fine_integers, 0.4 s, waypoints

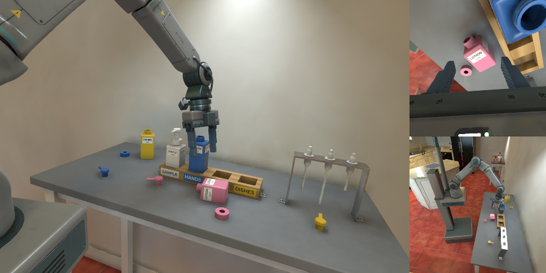R 517 -292 139, -15 -17 -97, 77 -64 -1, 72. Base. Camera -173 -338 367, 96 7 -26, 9 -99 8
51658,-29213,13925,27461,12856,-3230,7232,0,0,0

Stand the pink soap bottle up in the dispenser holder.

49395,-30152,11557,21947,16268,-6486,7232,3,0,0
